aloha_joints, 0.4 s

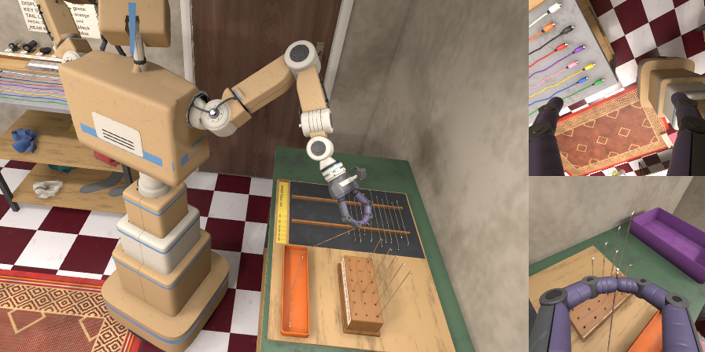R joints 134 30 81 123 18 -23 -54, -47 -782 314, -36 -78 -51, -93 36 10, 0, tips 0 -6 130, 0 5 130. L joints -21 132 18 104 -70 34 -145, 349 468 245, 0 0 -100, -1 -100 0, 126, tips 0 75 146, 0 -74 147. Torso joints 542. Base. Camera -744 -770 1030, 68 28 -68, 46 -88 9
[-0.369, 2.295, 0.320, 1.813, -1.214, 0.594, -2.534, 1.00, 0.000, 0.075, 0.146, 0.000, -0.074, 0.147, 2.338, 0.518, 1.413, 2.139, 0.314, -0.405, -0.938, 0.00, 0.000, -0.006, 0.130, 0.000, 0.005, 0.130, 0.542, 0.000, 0.000, 0.000]

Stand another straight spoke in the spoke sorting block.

[-0.368, 2.296, 0.320, 1.812, -1.215, 0.595, -2.534, 1.00, 0.000, 0.075, 0.146, 0.000, -0.074, 0.147, 2.062, 0.690, 1.607, 1.987, -0.125, -0.450, -0.365, 0.00, 0.000, -0.004, 0.128, 0.000, 0.000, 0.127, 0.542, 0.000, 0.000, 0.000]
